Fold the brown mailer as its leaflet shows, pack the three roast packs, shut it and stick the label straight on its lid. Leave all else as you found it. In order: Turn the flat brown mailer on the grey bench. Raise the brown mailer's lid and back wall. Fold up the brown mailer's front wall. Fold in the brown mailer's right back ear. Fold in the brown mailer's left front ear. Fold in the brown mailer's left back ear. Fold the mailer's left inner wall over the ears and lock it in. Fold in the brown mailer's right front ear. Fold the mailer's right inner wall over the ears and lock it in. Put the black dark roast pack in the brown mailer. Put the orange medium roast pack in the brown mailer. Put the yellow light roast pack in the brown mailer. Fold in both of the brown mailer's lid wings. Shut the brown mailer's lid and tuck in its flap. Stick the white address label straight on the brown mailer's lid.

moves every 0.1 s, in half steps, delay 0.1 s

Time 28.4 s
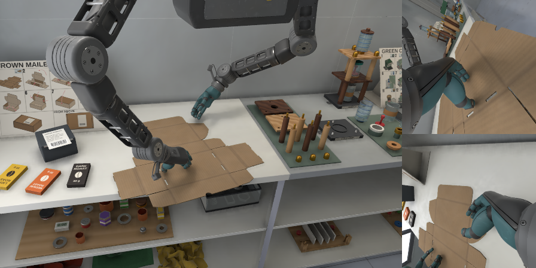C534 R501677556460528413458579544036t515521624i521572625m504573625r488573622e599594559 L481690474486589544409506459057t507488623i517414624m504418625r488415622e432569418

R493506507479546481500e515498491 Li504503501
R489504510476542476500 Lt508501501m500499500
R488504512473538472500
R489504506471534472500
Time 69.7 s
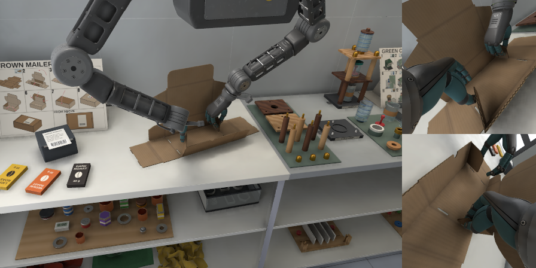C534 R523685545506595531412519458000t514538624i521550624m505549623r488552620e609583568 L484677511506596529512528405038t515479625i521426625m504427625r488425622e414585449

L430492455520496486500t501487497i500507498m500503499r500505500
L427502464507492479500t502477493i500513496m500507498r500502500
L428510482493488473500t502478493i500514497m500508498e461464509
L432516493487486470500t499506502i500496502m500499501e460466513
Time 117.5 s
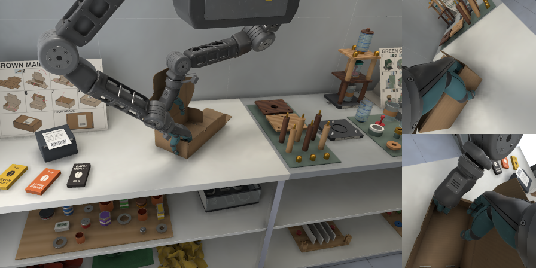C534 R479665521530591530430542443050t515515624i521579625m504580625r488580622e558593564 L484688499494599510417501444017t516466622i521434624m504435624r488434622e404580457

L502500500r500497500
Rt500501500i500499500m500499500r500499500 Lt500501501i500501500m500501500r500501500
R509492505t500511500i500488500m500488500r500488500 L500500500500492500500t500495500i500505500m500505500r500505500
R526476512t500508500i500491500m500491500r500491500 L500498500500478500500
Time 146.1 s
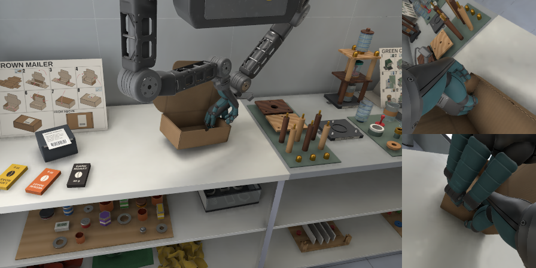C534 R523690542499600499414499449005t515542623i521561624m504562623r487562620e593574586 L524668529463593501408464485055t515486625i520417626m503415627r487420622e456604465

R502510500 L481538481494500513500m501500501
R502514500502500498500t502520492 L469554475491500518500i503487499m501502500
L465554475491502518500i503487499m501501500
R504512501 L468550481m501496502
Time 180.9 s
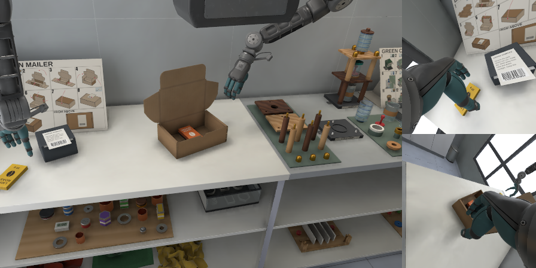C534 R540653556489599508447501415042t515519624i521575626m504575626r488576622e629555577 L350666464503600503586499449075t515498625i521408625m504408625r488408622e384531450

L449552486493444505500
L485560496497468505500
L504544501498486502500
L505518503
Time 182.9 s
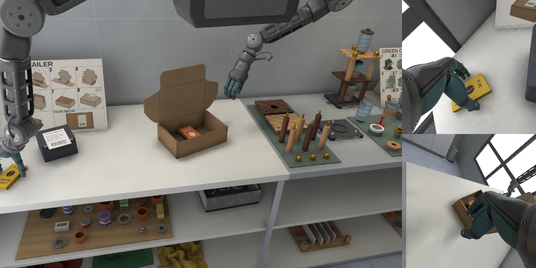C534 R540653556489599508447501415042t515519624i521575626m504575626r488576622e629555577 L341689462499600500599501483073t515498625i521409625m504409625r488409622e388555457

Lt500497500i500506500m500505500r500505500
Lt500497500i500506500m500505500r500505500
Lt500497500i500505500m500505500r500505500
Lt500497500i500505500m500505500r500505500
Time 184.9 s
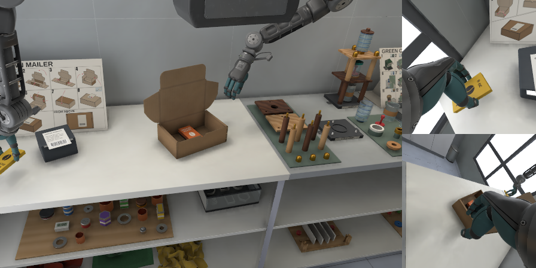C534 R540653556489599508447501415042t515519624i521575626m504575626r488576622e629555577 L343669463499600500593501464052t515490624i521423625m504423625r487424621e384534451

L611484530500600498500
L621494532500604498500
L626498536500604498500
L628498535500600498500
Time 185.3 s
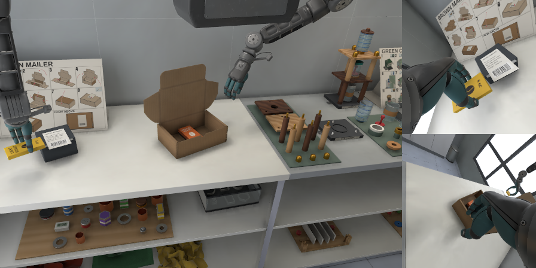C534 R540653556490599507447501415042t515519624i521575626m504575626r488576622e629555577 L363662468499600500552500414052t515490624i521423625m504423625r487424621e384526448

L628500535500596498500
L627500533500592498500
L626498536500586498500
L626498536500580498500
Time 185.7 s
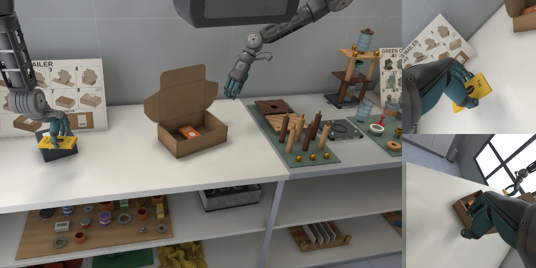C534 R540653556490599508447501415042t515519624i521575626m504575626r488576622e629555577 L388662475499600500487500401052t515490624i521423625m504423625r487424621e384525448

L626498536500572498500
L625500534500564498500t499488499
L625500534500554498500
L625500534500546498500
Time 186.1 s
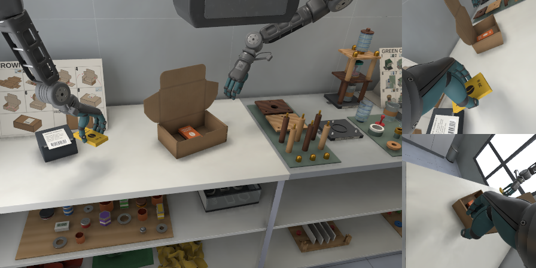C534 R540653556490599508447501415042t515519624i521575626m504575626r488576622e629555577 L413661483499600500440500420052t515490624i521423625m504423625r487424621e384526449

L626498536500538500500
L619500535500530500500
L596500527500520498500
L568500517500510498500
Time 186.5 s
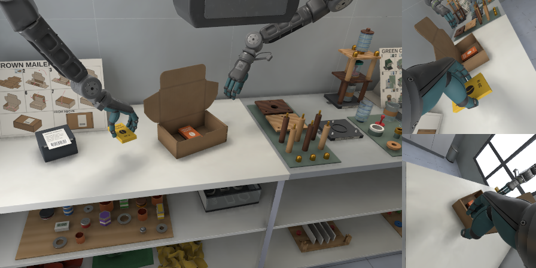C534 R540653556490599508447501415042t515519624i521575626m504575626r488576622e629555577 L438661490499600500420499440052t514490624i521423625m504423625r487424622e384534451

L553498511500506500500
L551500512500506500500
L558500517e512538490
L575500534500504500500e519558493
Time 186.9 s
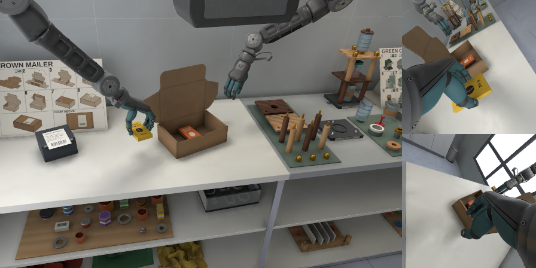C534 R540653556490599508447501415042t515519624i521575626m504575626r488576622e629555577 L451661493499600500416499445052t514490624i521423625m504423625r487424622e385541451

L599502544500504500500e530580495
L606502565e538596508
L604504574e543602517
L599504581e549604528
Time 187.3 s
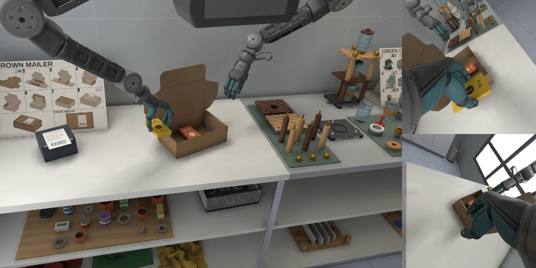C534 R540653556490599508447501415042t515519624i521575626m504575626r488576622e629555577 L468662502499600500415499447052t514490624i521423625m504423625r487424622e391556450

L597504583e557602535
L597502583e565598540
L588510577500496498500
L562528553
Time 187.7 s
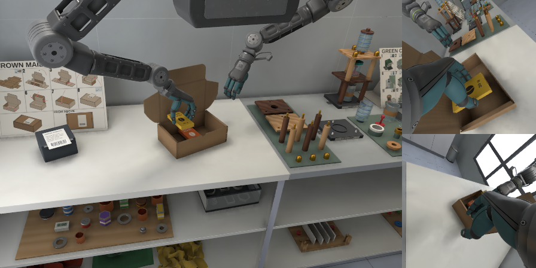C534 R540653556490599508447501415042t515519624i521575626m504575626r488576622e629555577 L488662518499600500415499447052t514490624i521423625m504423625r487424622e402577457

L531542525
L507532505
hold
L500500500
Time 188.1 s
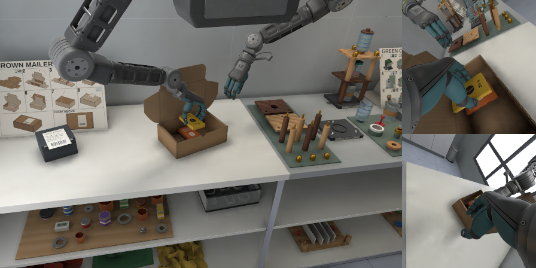C534 R540653556490599508447501415042t515519624i521575626m504575626r488576622e629555577 L497669525500600500416500446052t514490624i521423625m504423625r487424622e411586462

hold
L500502500t501488499i499507499
L498514500500498502500
L498528500
L498540500
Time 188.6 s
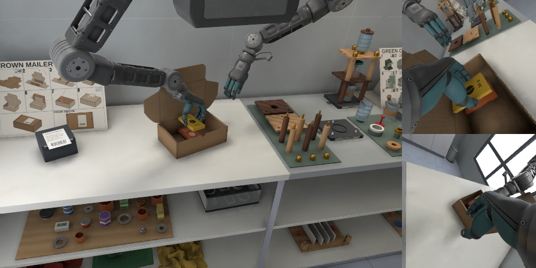C534 R540653556489599508447501415042t515519624i521575626m504575626r488576622e629555577 L497671525499600500416499445052t515490624i521423625m504423625r487424622e411586462

L498546500
L500544500
L500536500
L500524500
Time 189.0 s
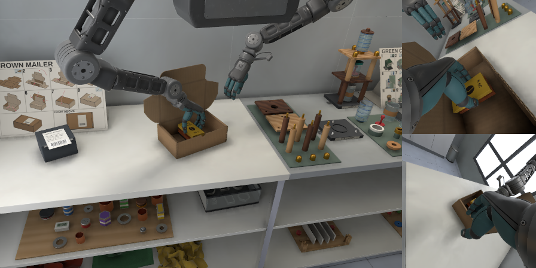C534 R540653556490599508447501415042t515519624i521575626m504575626r488576622e629555577 L496679525499600500416499445052t515490624i521423625m504423625r487424622e414589463

L498514500
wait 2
Lm500503500
Lt500494500i500503500m500501500r500501500
Lt500501500i500499500m500499500r500499500
Lt500502500i500498500m500498500r500497500
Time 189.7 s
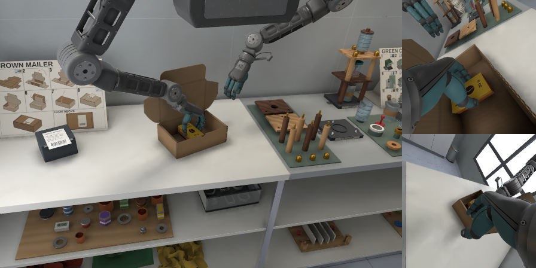C534 R540653556489599508447501415042t515519624i521575626m504575626r488576622e629555577 L497681526500600500416500445053t515491624i521423625m504423625r487424621e415590464

Lt500504500i500496500m500496500r500496500
L500502500t500510500i500486500m500487500r500485500
Lt500507500
Lt500502500i500492500
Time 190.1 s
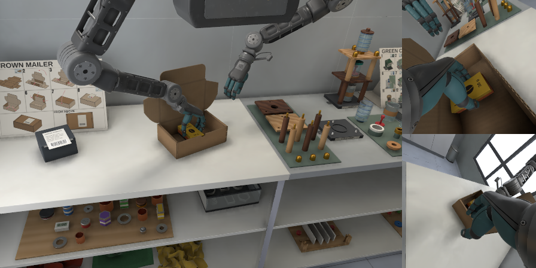C534 R540653556489599508447501415042t515519624i521575626m504575626r488576622e629555577 L496682525499600500416499445064t515496624i521416625m504417625r487417622e415590464

hold
L500488500
L500472500
L497440496
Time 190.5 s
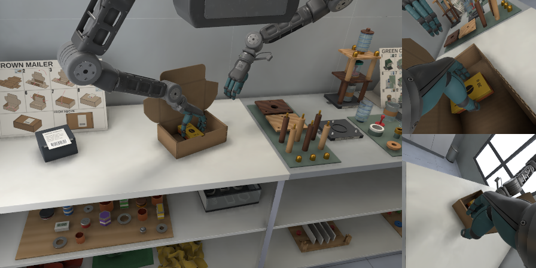C534 R540653556490599508447501415042t515519624i521575626m504575626r488576622e629555577 L496681525499600500416499445075t515499624i521408625m504409625r487408621e415590464

L493404493502502500500
L479384483504508501500
L462386468511514502500
L448392456515518504500
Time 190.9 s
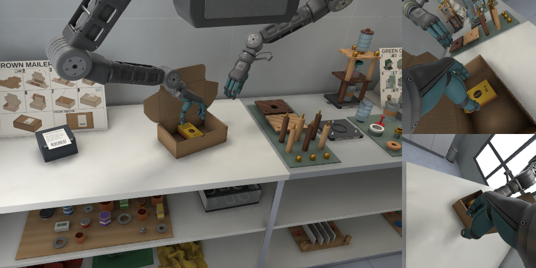C534 R540653556489599508447501415042t515519624i521575626m504575626r488576622e629555577 L495664524499600502415500447074t515498624i521408625m504409625r487408621e408583460

L439396451515522506500
L439412466513526506500
L446436483509530507500
R492492501502494500500 L452460494505532507500
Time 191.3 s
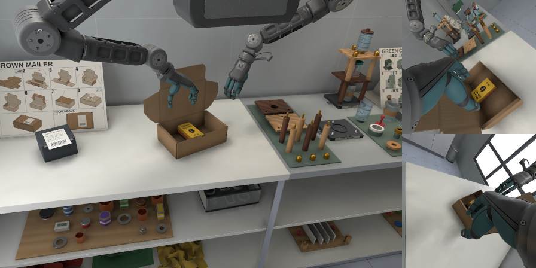C534 R540653556489599507447501415042t515519624i521575626m504575626r488576622e629555577 L483643516497599512408502460074t515498624i521408625m504409625r487408621e393563455

R478478504504486499500 L458474501503534508500
R458460505508476501500 L458480505502536510500
R446448505510466500500 L459484509502538510500
R440442506512462500500 L459486509502538510500
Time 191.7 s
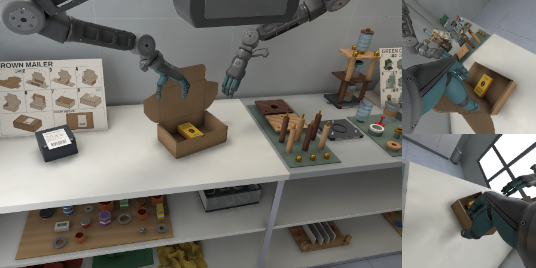C534 R536649556488599509455503411042t515519624i521575626m504575626r488576622e626556579 L474637516494598516402497483074t515498624i521408625m504409625r487408621e387552458

R438440506512462500500 L455486510501536508500
R438442506512462502500e433498546 L455484510501536508500
R440446506512460502500 L455486512502536510500
R454476506510470500500 L459488511502538510500
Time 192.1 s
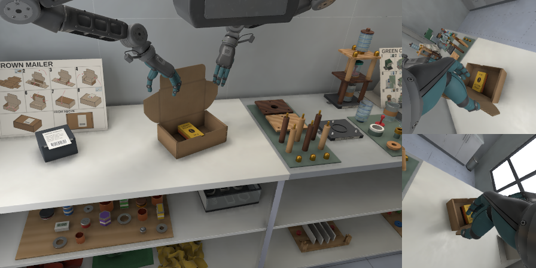C534 R524637558485598514480511403042t515519624i521575626m504575626r488576622e615556588 L466634518493598519401491509074t515498624i521408625m504409625r487408621e384547460

R474516502506484499500 L463490510501538508500
R492534499 L471510507501528506500
R498522500 L480536503501516504500
L490540502
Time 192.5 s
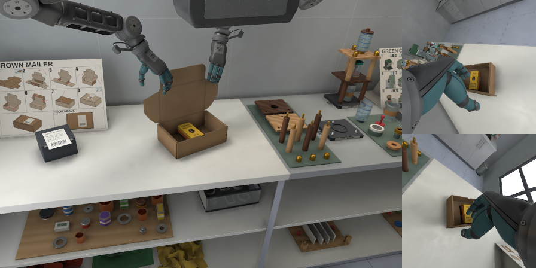C534 R517638558482597516495516401042t515519624i521575626m504575626r488576622e605558592 L457633520493597523407485534074t515498624i521408625m504409625r487408621e383546462

L496522501
hold
hold
R500504500 L502504500t500499500i500501500m500501500r500501500
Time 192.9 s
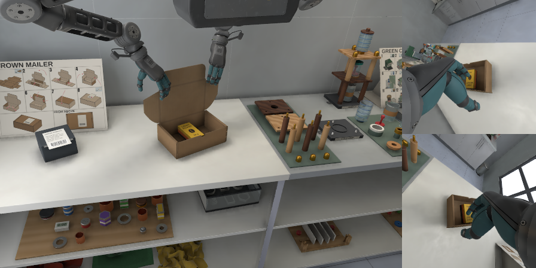C534 R517638558482597517494516401042t515519624i521575626m504575626r488576622e605558592 L456638520492597523408485535074t515498624i521408625m504409625r487408621e384548463

R500526498500504502500 L502528498500500502500t500488500i500512500m500512500r500512500
R499550494499508504500 L501550496502498502500
R499554492497514507500 L503552495504488497500t500489500i500512500m500512500r500512500
R499540492497520507500 L504538497505478493500t500497500i500505500m500505500r500505500
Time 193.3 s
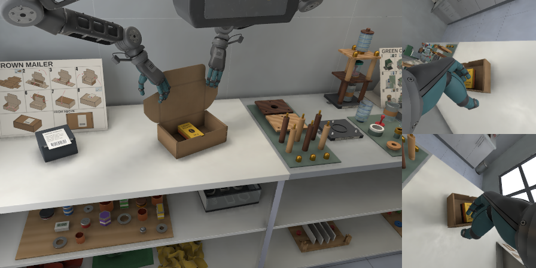C534 R517643558482597517491515402042t515519624i521575626m504575626r488576622e605561590 L457643520492597523408484534056t515490625i521418625m504418625r487417622e384550463

R499520494495526507500 L506520497505470491500t500497500i500504500m500504500r500504500
R500506490493532507500 L509506494505466491500t500497500
R502498489491536508500 L511498494504464489500t500496500
R502496488491536508500 L511498494502466489500i500503500m500501500
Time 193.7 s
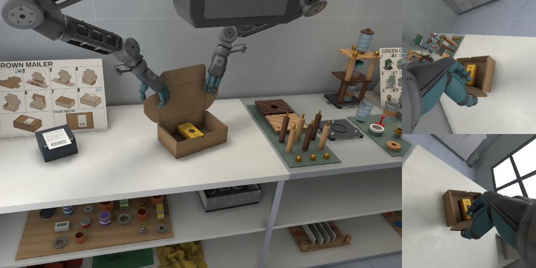C534 R516648557480597517474511404042t515518624i521575626m504575626r488576622e610563587 L458648519492597525402488516045t515485625i521424625m504425625r487423622e385550461

R500496490493534505500 L509498494503468491500t501492499i500506499m500503500r500507500
R500498488495530505500 L509498494503470493500t501494499i500505499r500501500
R498498488494530503500 L509498494501470494500m500503500r500501500
R498498488496530503500r499499500 L512498496501470494500t501497500r500501499
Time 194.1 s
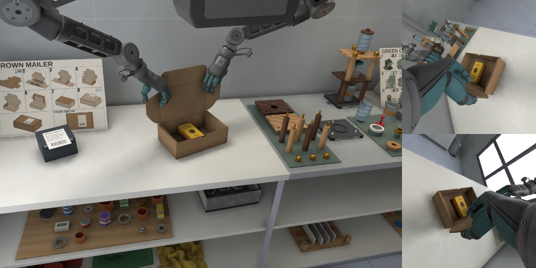C534 R517648554481597517452505413043t514517625i521575626m504575626r488576622e616564583 L460647518492597524400494493037t515481624i520429625m504427625r487425622e385548457

R496498490498528502500 L514498498501470496500t501498500i500500501r500501500
R498500486498526502500t502503500 L512500500502470498500t501499500i500499501
R496500488498526502500 L512500500502470500500t501499500m500499500
R496500488500526502500 L512498500502472500500
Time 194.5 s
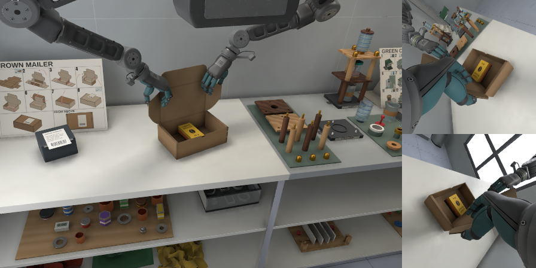C534 R517648552483597518435503424044t514516625i521575626m504575626r488576622e620566578 L462647517490597523404497472038t514482624i520429625m504429625r488425622e386548454

R494498489500526502500t503504500 L514498500502472500500r499501500
R494498487500526502500t503505500 L512500500502474500500t501498500i501499500
R494498489503526504500r499501500 L514500502502474500500
R494500487503526504500t503505499 L514500502502474502500
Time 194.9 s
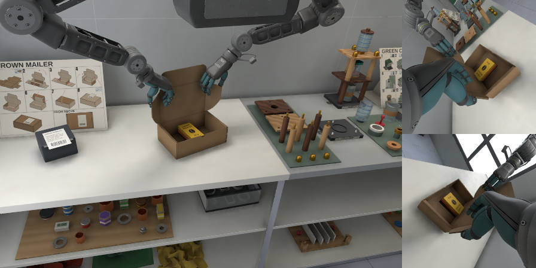C534 R516648550486597521423502437044t514517625i521575626m504575626r488575622e622569573 L464647517487597522411498455040t513483624i521429625m504428625r488426622e389551449

R492500487502524502500 L517500503502474502500t502498500r500501500
R490500488502524500500 L515500504503474504500
R488500488504524499500r499502500 L515500504501476504500
R487500486504524499500 L517502503501476504500e529534481
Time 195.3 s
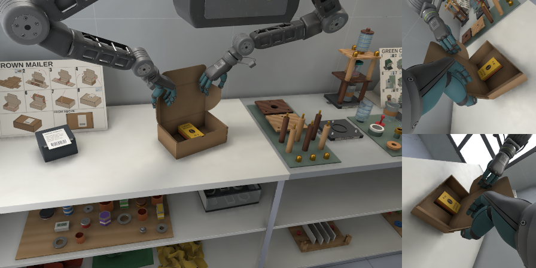C534 R515648548489596525413502451042t515518624i521575626m504575626r487575621e624574566 L467647517482596521420498440041t514484625i521428625m504428625r488428622e394556444

R483500481506526497500t502504500r500503500 L524502508499474506500
R476500476506526497500t502503500 L533504513499474506500
R471500472504520499500 L537502516501480504500
R469500475501510504500 L536500518504490499500
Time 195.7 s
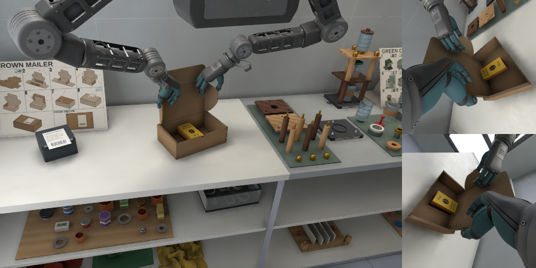C534 R512648544495596529406505467041t515519624i521575626m504575626r487576621e622581558 L471647518475595517432495427041t514484625i521428625m504428625r488428622e401565440

R468496479498500514500r499502501 L532498521511500494500
R471494483499494520500 L528496520519506491500
R484496489499496516500 L518498511
Rr500501500 L507498505506502497500
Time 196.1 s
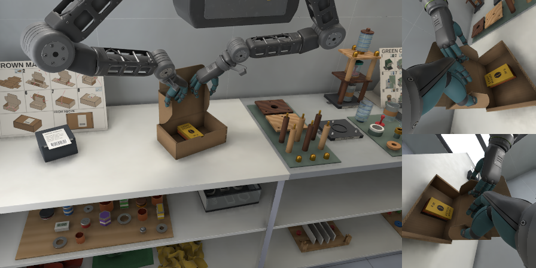C534 R506647540488595529405497469042t516519624i521575626m504575626r487577622e620585554 L477647523478595523434503425041t514485625i521428625m504428625r488428622e407571438

R498500500t501503500r501499500 Li500497500m500497500r500496500
R498500500 Lt501496500
Rt500502500
Lt501495499
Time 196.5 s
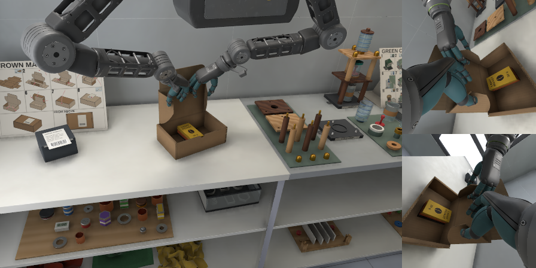C534 R505647540484595529405494469042t516519625i521575626m504575626r488577622e621585553 L478647523479594525433505426044t515484625i521426625m504426625r488425622e408571438

Lt501495499e485496517
Lt501495499e473496533
Rt500503500 Le468496540
Lt501496500e472496537
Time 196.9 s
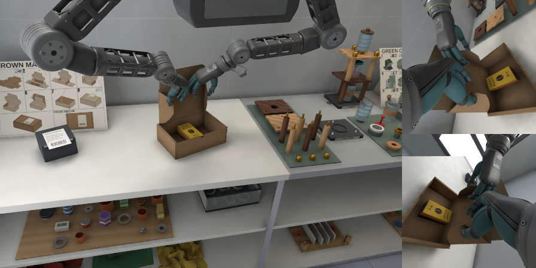C534 R505647540484595529405494469042t516518625i521575626m504575626r488576622e621585553 L478647523479594526433505426042t515482624i521425625m504425625r488424622e405570441

Rt500503499 Le474494537
Rt500503499 Le476494537
Le478496536
Lt500497500e478496536
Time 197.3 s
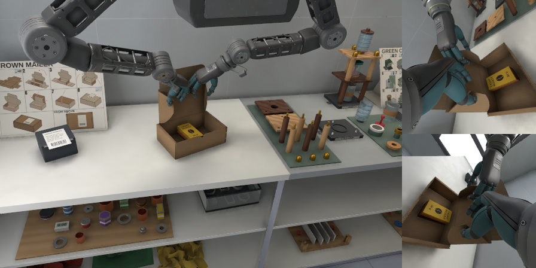C534 R505647540484595529405494469042t515518624i521575626m504575626r488576622e621584553 L478647523479594526433505426041t515481624i521425625m504425625r488424622e400569448

Le480496538
R500500500t500501500i500502500m500502500r500502500 L500500500t500499500i500498500m500498500r500498500e482496539
R509502505500502490500t500498500i500504500m500504500r500503500e494500511 L488502492490498504500t500502500i500496500m500496500r500496500e483490529
R522506510500506476500t500497500e487502516 L472504478479496508500t500503500e483482517
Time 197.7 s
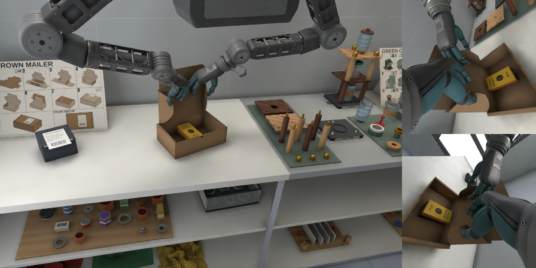C534 R505647539484595529405494469043t515518624i521575626m504576626r488577622e621585553 L478647523479594526433505426041t515481625i521425625m504424625r488424622e396568456

R532504519498500478500 L457502471479504508500t500503500
R539502528498486488500t501499500 L450500470490516502500t501502500
R538500530497474496500t501499500 L456500479497526496500
R524500524496466501500 L469500487497532496500t500501500
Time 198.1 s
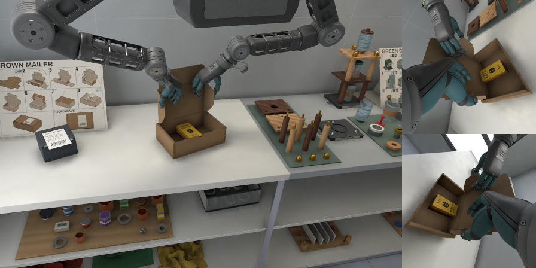C534 R511648543495596528406505467049t515515624i521579626m504579626r488579622e621582558 L471647518476596516431495428049t515485625i521421625m504421625r488420622e391561457

R515500516496464501500 L478500491498536498500
R514500514496464499500 L483500493498536498500
R518488509486482500500 L484486489498522488500
R523468506472508503500 L485468482498504474500
